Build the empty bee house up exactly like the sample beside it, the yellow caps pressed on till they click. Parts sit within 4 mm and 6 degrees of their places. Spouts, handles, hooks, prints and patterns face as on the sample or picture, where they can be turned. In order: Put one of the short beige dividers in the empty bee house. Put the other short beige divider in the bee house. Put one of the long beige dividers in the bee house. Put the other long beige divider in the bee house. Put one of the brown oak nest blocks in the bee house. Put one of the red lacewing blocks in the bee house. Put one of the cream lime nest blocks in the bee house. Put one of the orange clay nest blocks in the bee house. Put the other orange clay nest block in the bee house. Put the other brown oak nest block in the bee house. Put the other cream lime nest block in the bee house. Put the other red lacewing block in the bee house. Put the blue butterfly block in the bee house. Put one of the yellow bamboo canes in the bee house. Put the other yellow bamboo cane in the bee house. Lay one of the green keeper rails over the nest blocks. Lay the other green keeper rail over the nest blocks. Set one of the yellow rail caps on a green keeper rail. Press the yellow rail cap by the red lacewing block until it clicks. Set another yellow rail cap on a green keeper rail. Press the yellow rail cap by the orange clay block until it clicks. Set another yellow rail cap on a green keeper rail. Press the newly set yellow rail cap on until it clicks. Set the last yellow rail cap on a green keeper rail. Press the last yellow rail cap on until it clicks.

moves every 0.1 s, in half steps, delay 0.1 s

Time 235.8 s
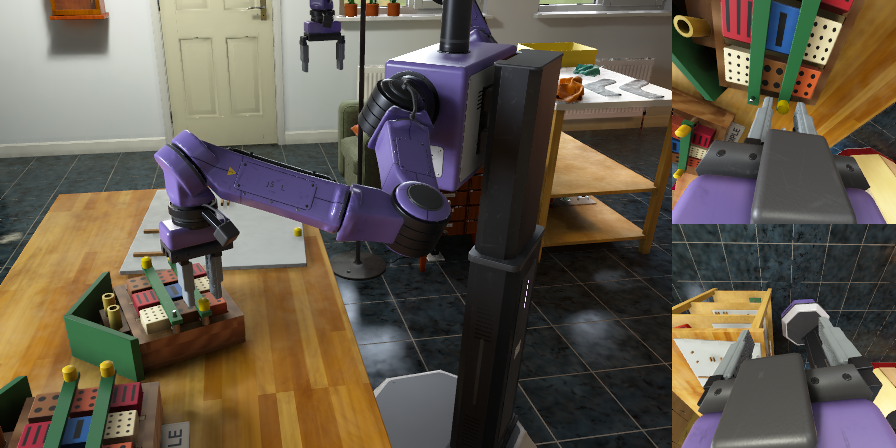C525 R494586690500600500593500536094e579527685 L454626453500600500585500553032e535594456

L507478633e491472492
L509492639500504500500e486474494
L511500640502506499500e480480495
L516502641502506499500e470478496
L520500642502506499500e458480498
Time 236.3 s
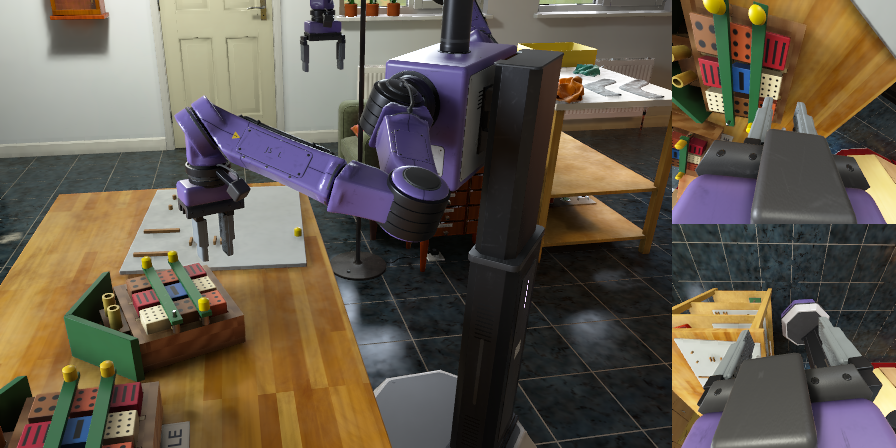C525 R495586690500600500593500536094e579527685 L455622481500600499586501550032e532588455

L522500643502508499500
L524500641502508499500
L526502640502508499500
L530502639502508499500
L532502639502508499500
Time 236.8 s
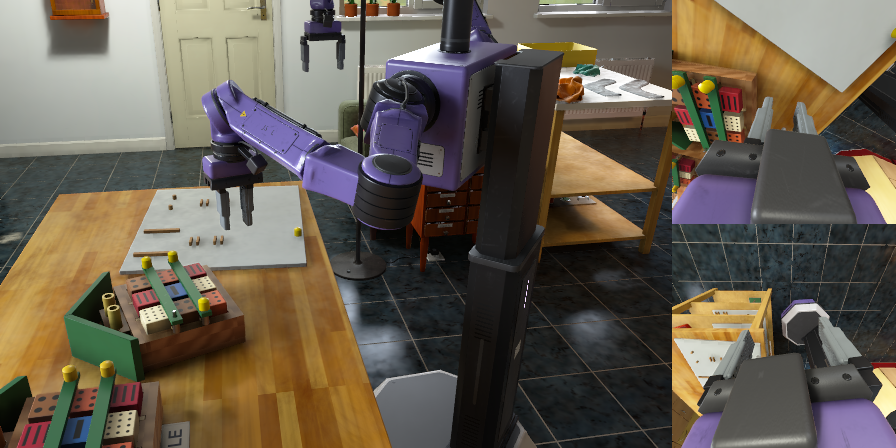C525 R495586690500600500593500536094e579527685 L460622511500600499589500546032e518583455

L536500640502508499500
L538500639502506499500
L542500638502506499500
L545500635502506499500
L547500634502506499500
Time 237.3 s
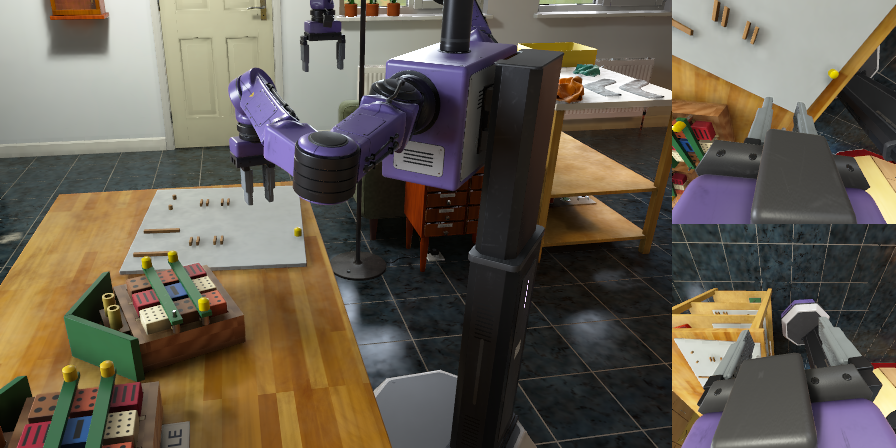C525 R495586690500600500593500536094e579527686 L468623540500600499591500541032e493575463

L551502633502506499500
L552502629502506499500
L550504623502506501500
L545504606
L537508585
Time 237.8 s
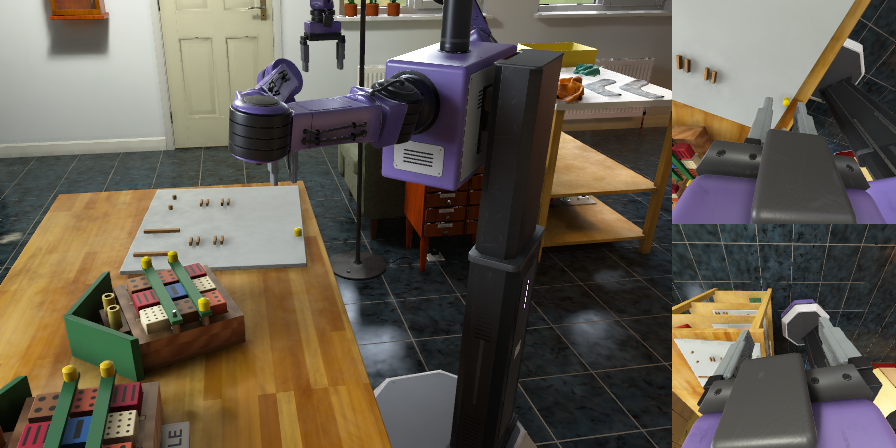C525 R495586690500600500593500536094e579527686 L478623567500600499593500537032e470566486

L527510559502502499500e463492567
L517512537
L507508519
hold
hold
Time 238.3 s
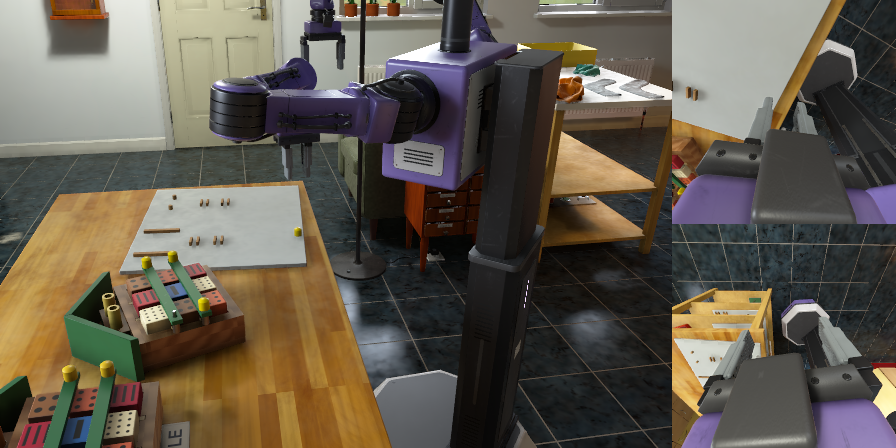C525 R495586690500600500593500536094e579527686 L483625577500600499593500536032e465565495

hold
B500500501
B500500510
B500500527
R497500497 B500500546
L499502496 B500500558
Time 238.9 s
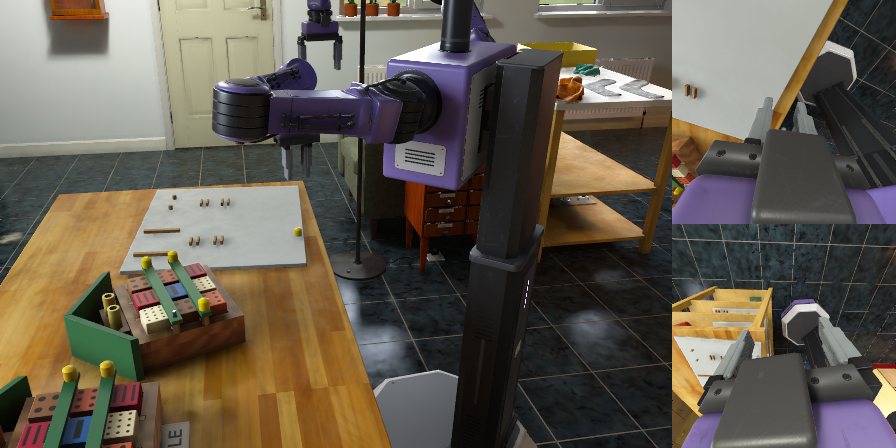C525 R489586686500600499591501540094e571527685 L483625573500600500591500541032e471565488

L498502494 B500500563
B500500560
B500500550
B500500533
L501498504 B500500514
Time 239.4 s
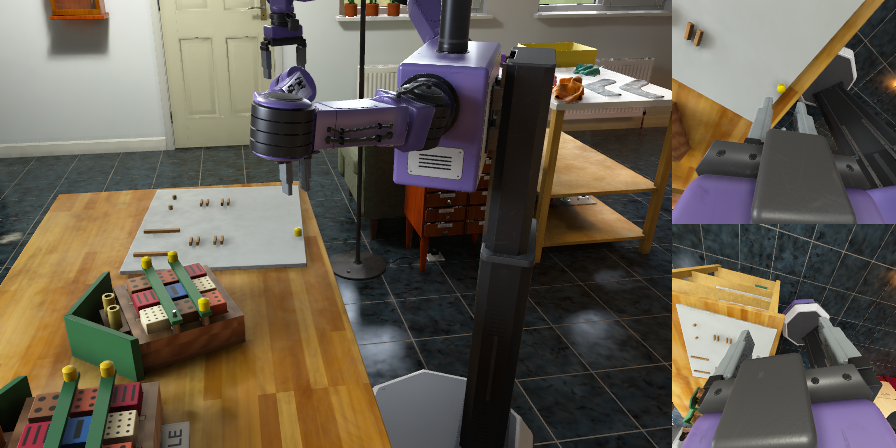C525 R467586665500600500581500559094e548527682 L484625552500600500581500559032e489566468

R504500505
hold
L501500502
hold
hold
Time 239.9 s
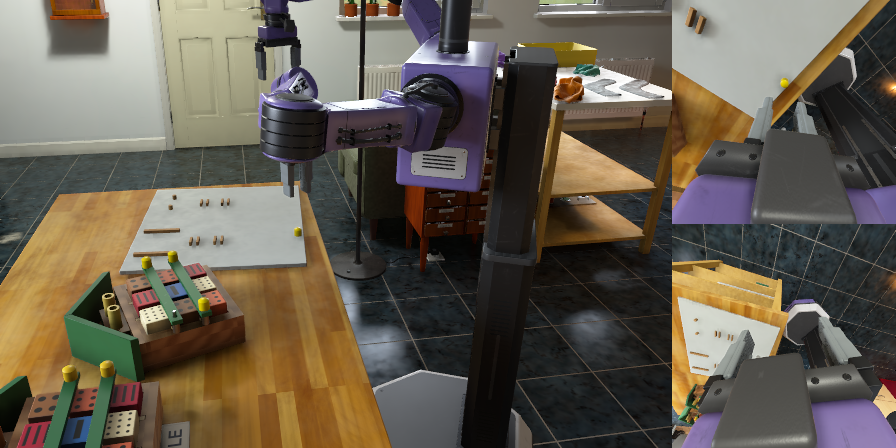C525 R466586664500600500580500559094e548527682 L484625552500600500580500560032e489565468

hold
hold
hold
hold
hold
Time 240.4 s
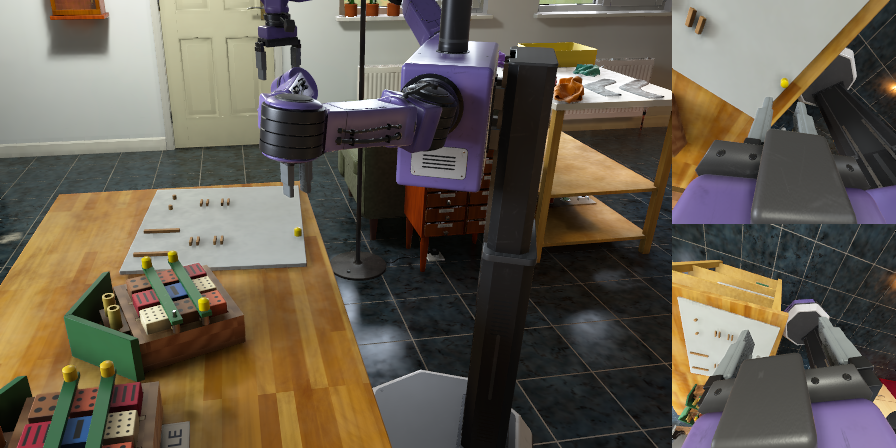C525 R466586664500600500580500559094e548527682 L484625552500600500580500560032e489565468

L500510500
L501522502
L501546502
L499566502500502500500
L501582502
L500586500e493542504
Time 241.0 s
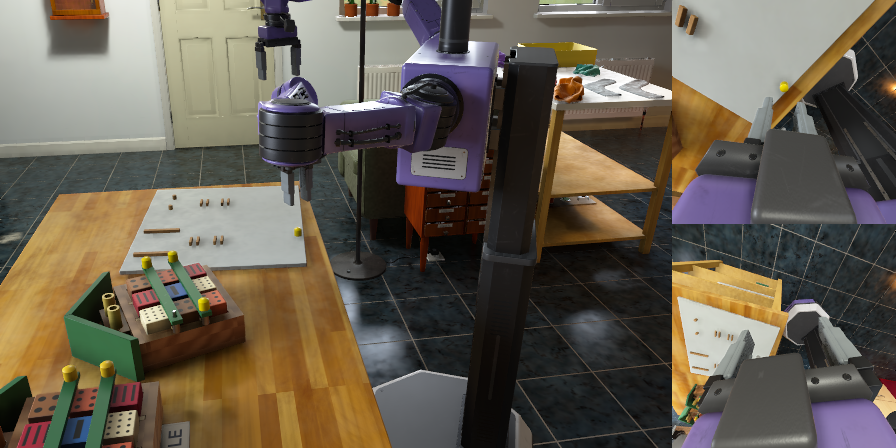C525 R466586664500600500580500559094e548527682 L484633552500600500581500559032e488569469

L502576499
L502562499
L500544500
L500532500
L500518500
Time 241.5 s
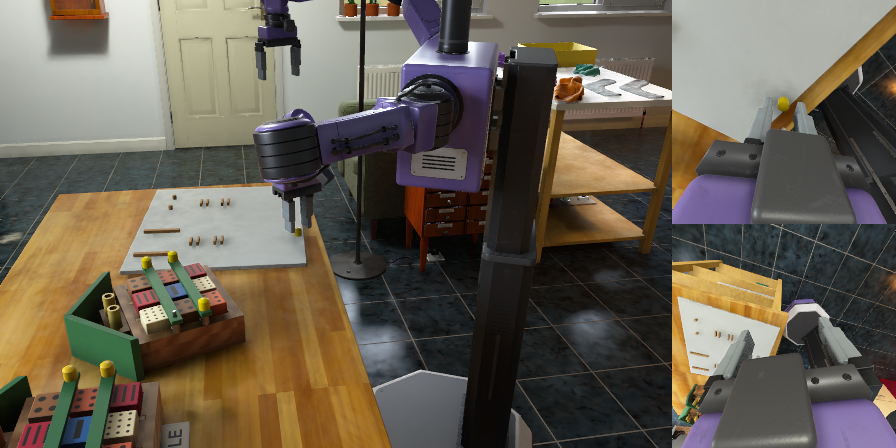C525 R466586664500600500580500559094e548527682 L484648552500600500581500559032e487575470

hold
hold
L500500500500500500468
hold
hold
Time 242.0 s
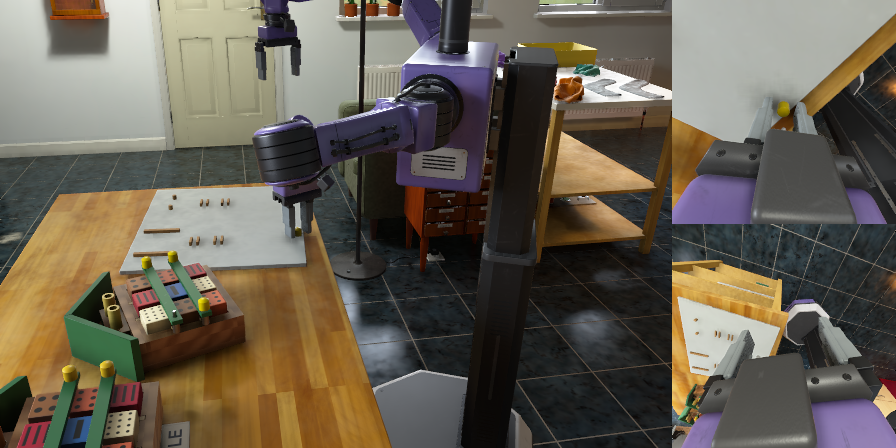C525 R466586664500600500580500559094e548527682 L484649552500600500581500559016e487576471

hold
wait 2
L500488500
L500472500
L501444496
L498422486e517470480
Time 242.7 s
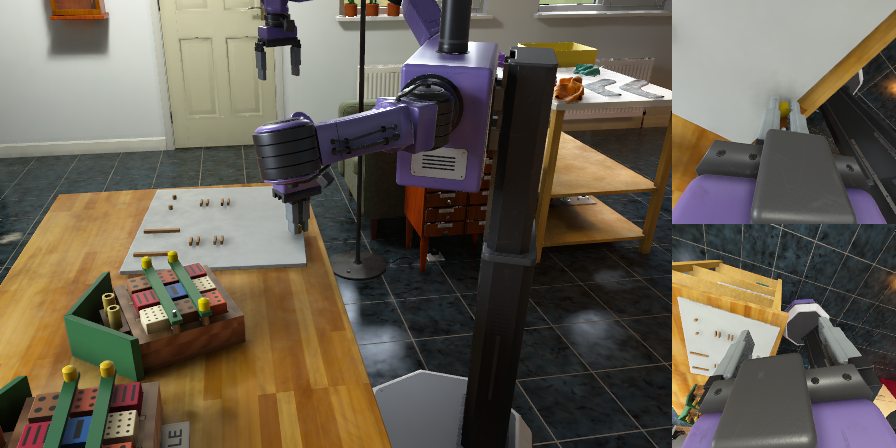C525 R466586664500600500580500559094e548527682 L484645552500600500581500559015e487574470

L495406460500498500500e543470452
L490402430e569476430
L486418400500496500500
L484436380
L484460365498496501500
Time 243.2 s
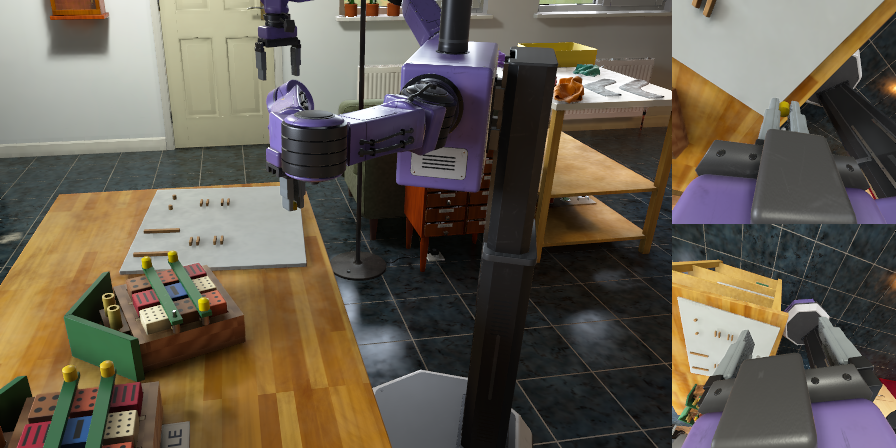C525 R466586664500600500580500559094e548527682 L482627537500600501580500560015e503570455

L484476359498496499500
L486490358498494499500
L488496356
L490500355498494501500e636532473
L492500355e623528487
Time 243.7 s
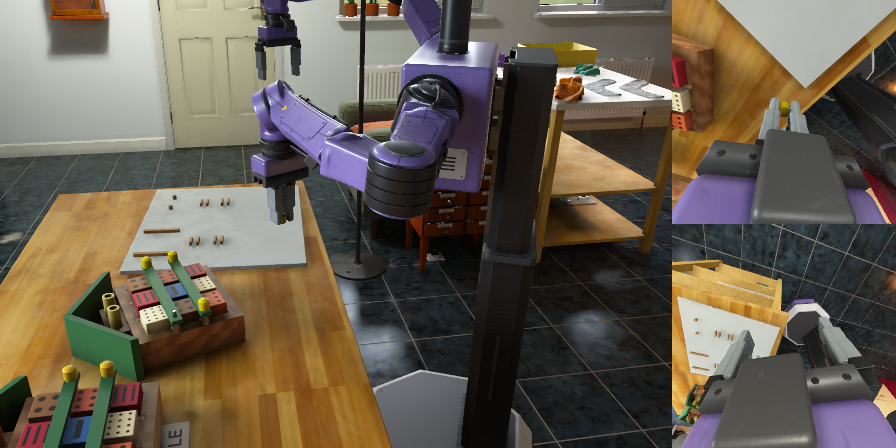C525 R466586664500600500580500559094e548527682 L479624507500600501578499563015e533578443

L493502354498494499500
L495502354
L497502353498494499500
L499500352
L501500352498494501500
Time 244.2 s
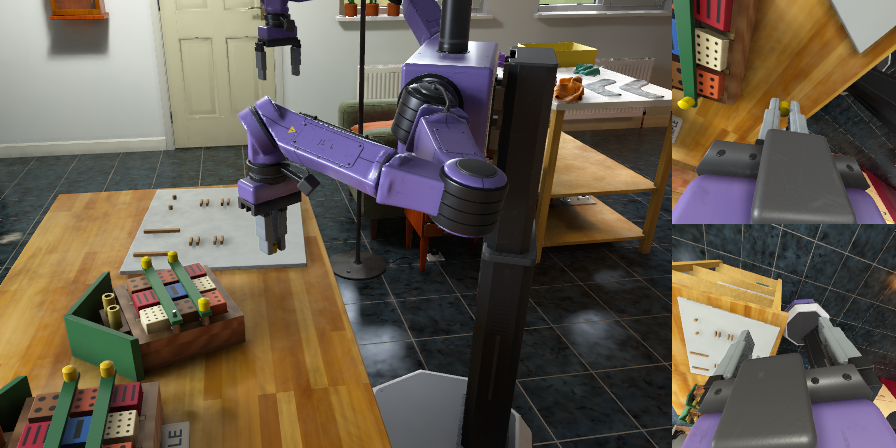C525 R466586664500600500580500559094e548527682 L478624477500600501575499566015e554583444

L501500352
L503502351498494501500e530522510
L506502353e521522508
L508502354498496499500e512524507
L510502354498496499500
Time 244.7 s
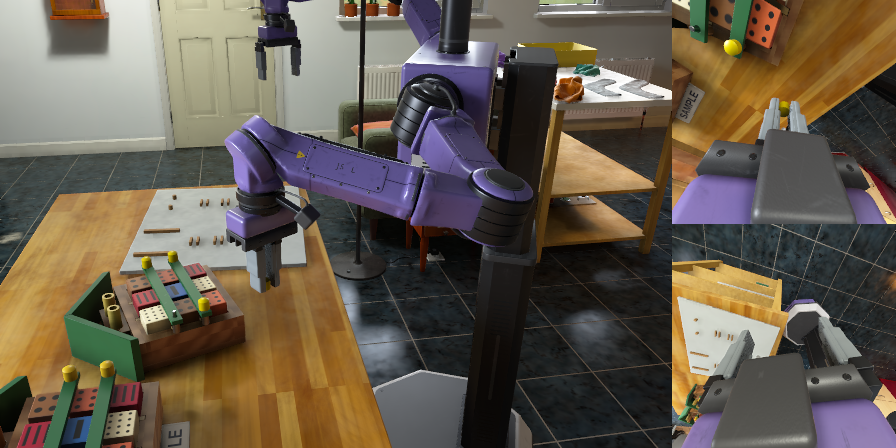C525 R466586664500600500580500559094e548527682 L479624446500600501573499568015e560588446

L512502359498496499500
L513502365498496501500
L512500384
L512500403e483510499
L509500431496498499500e483508499
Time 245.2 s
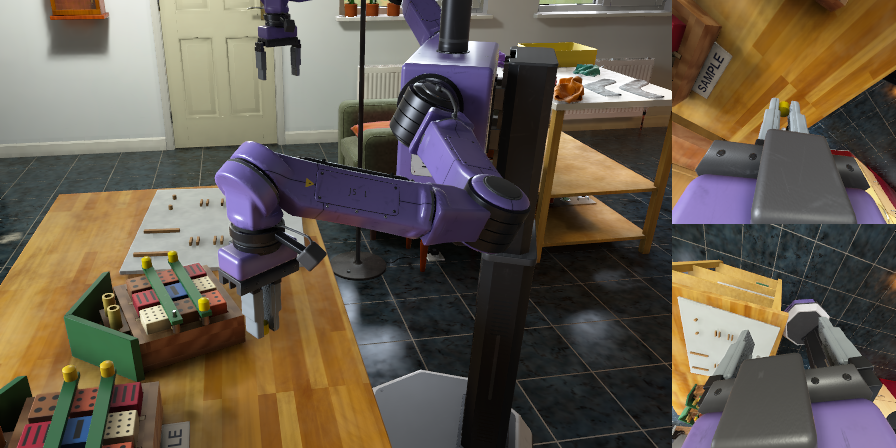C525 R466586664500600500580500559094e548527682 L481624420500600501572499570015e558590446

L505500453
L503500474
hold
L501500496500500500500
hold
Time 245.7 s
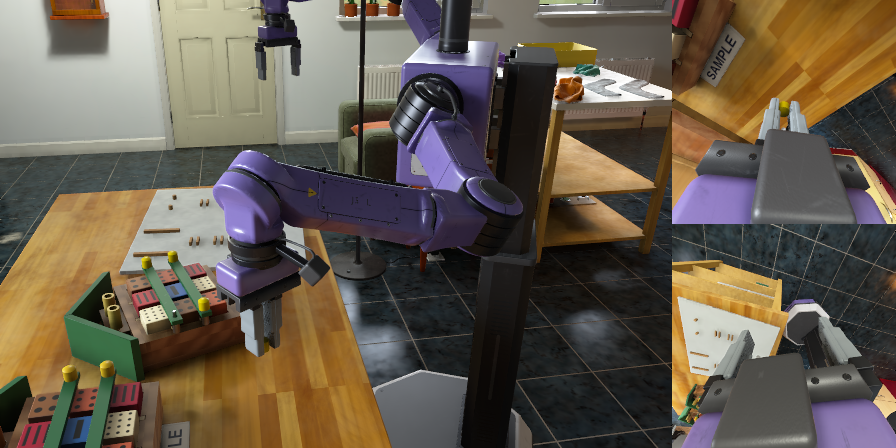C525 R466586664500600500580500559094e548527682 L482624414500600500571500570015e557590445

L500500500
hold
B500500495
B500500482
R501500502 L499500502 B500500463
B500500447
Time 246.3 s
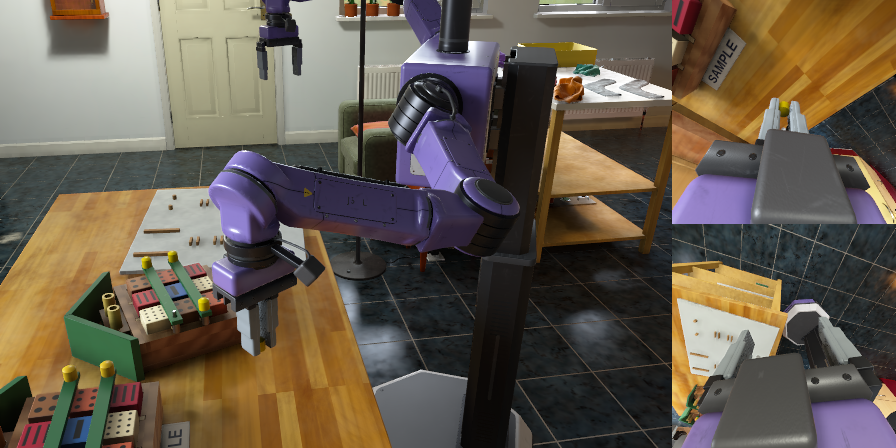C525 R469586667500600500582500557094e554527683 L477624417500600500574500568015e550590447

R502502506 L497498505 B500500439
R504500505 B500500438
B500500445
B500500458
R499500496 L501500498 B500500477
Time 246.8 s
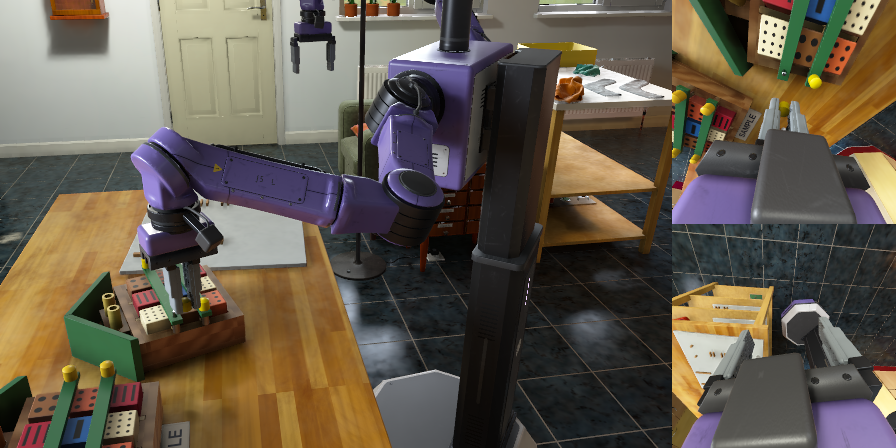C525 R492586689500600500592500538094e578527686 L447624442500600500586500551015e525590455

R497500497 L501500498
L503500495
hold
L502500499
R500500500
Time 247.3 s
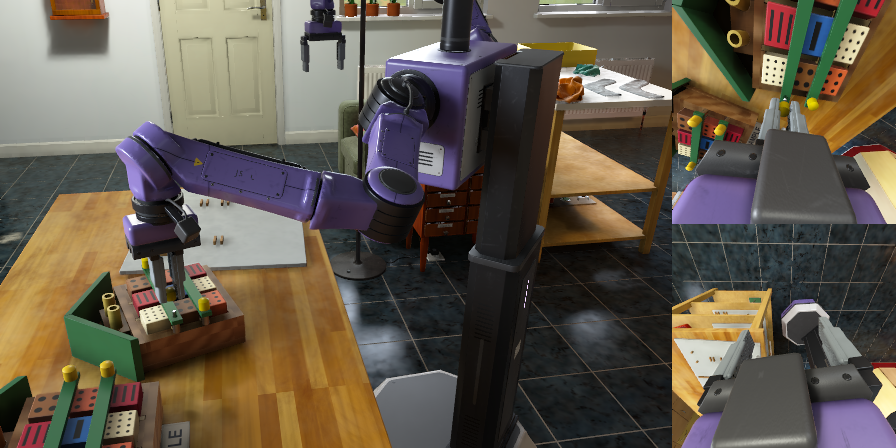C525 R495586690500600500593500536094e579527686 L444624445500600500587500549015e524590455

hold
hold
hold
hold
hold
hold
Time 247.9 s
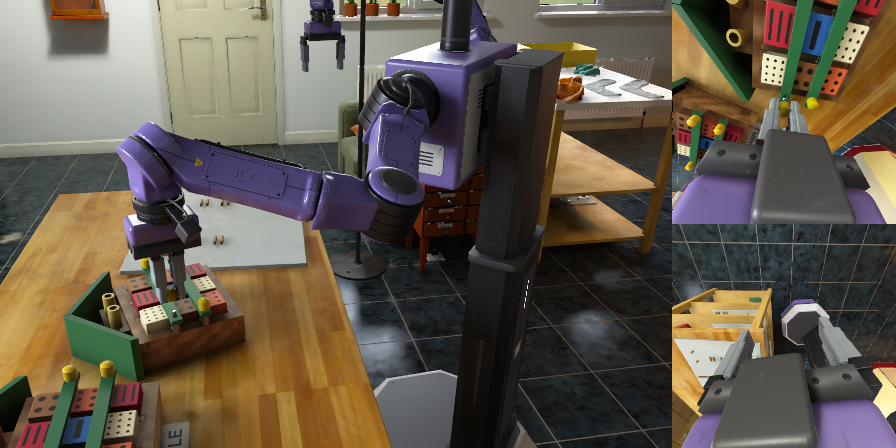C525 R495586690500600500593500536094e579527686 L444624445500600500587500549015e524590455

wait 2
L502508499
L502516499
L502524501
L502526501
L502526499
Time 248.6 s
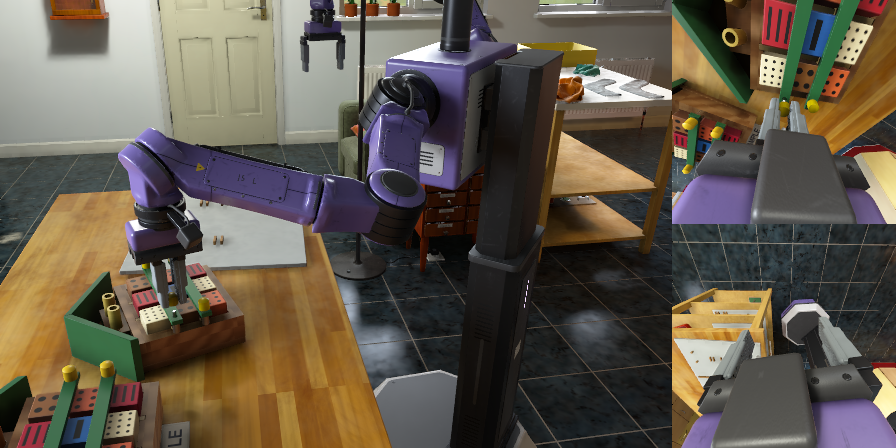C525 R495586690500600500593500536094e579527686 L444627445500600500587500549015e525592456

L502522499
L500518500
L500516500
hold
hold
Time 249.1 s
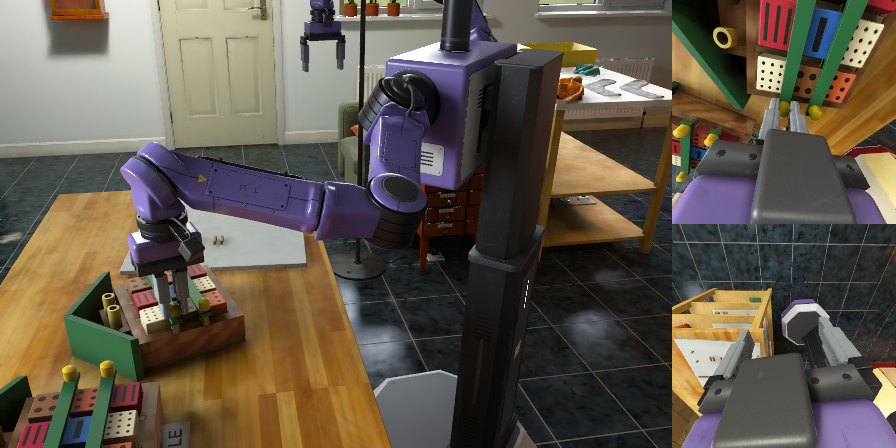C525 R495586690500600500593500536094e579527686 L444631445500600500587500549015e526593456

hold
hold
L500500500500500500510
L500500500500500500508
hold
hold
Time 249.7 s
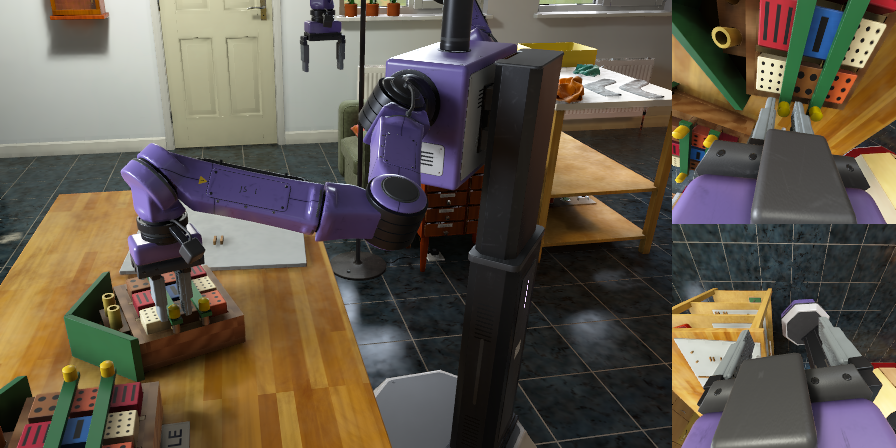C525 R495586690500600500593500536094e579527686 L444631445500600500587500549023e526594456

L500494500
L500484500
L500478500
L501474502
L501480502
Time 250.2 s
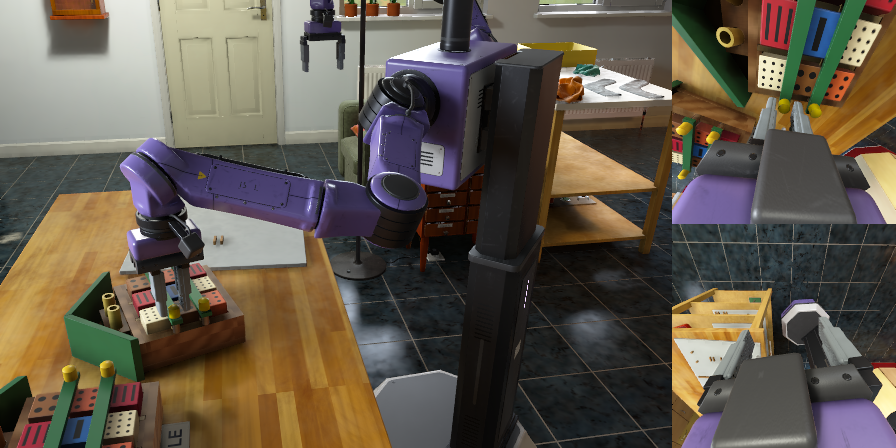C525 R495586690500600500593500536094e579527686 L444628445500600500587500549023e525592456

hold
hold
hold
L502500499500500500477
hold
hold
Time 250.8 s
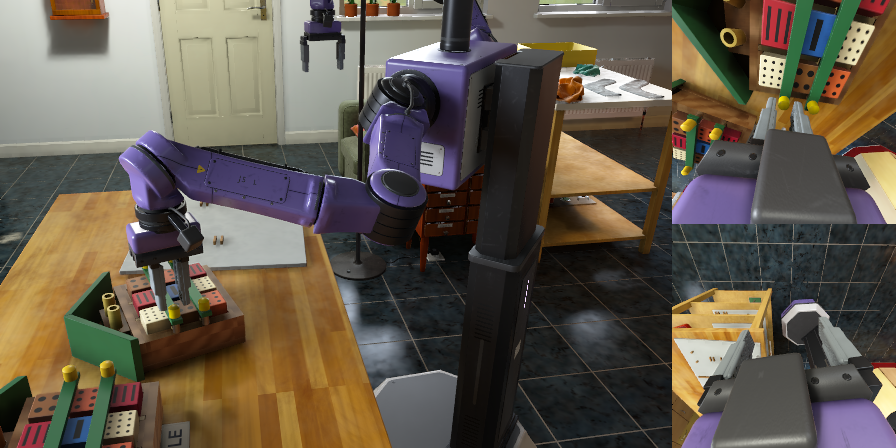C525 R495586690500600500593500536094e579527686 L444627445500600500587500549000e525591456

hold
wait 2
L500504500
L500510500
L500518500
L500524500e499516504
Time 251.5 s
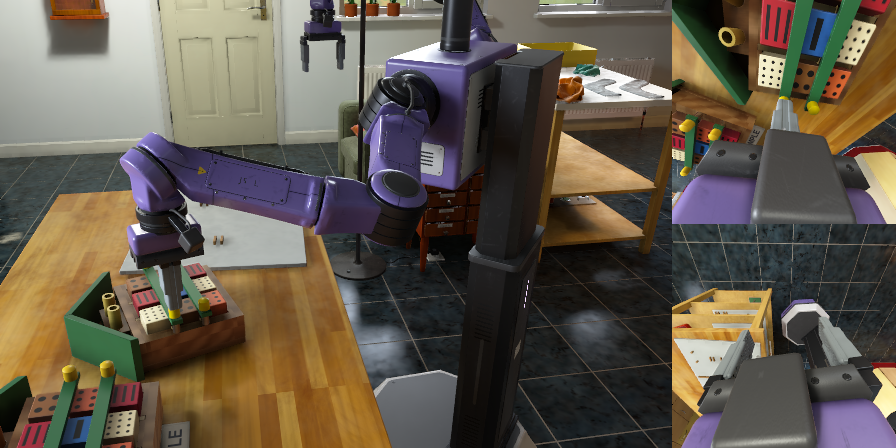C525 R495586690500600500593500536094e579527686 L444628445500600500587500549000e526592456

L500528500e497518505
L500534500
L500538500
hold
L500540500
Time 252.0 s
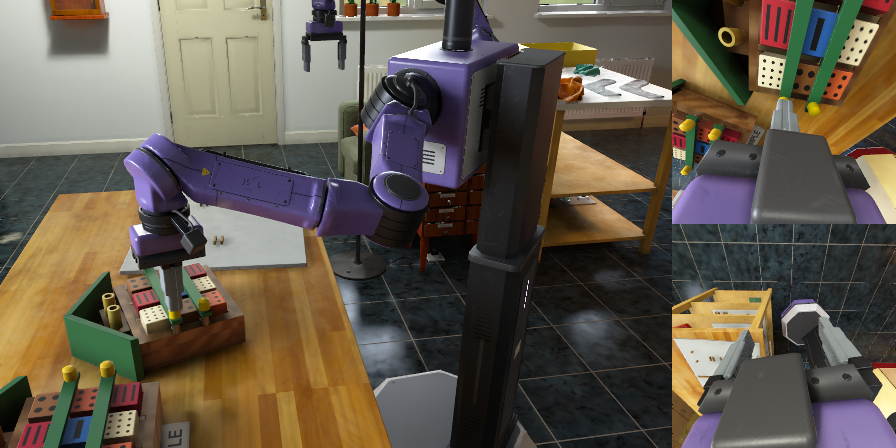C525 R496586691499600499593501536094e579527686 L445628445498600498587502549000e525593456

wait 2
L499530498
L500516500
L500490500
L500458500503500497540
L498418507502500499540
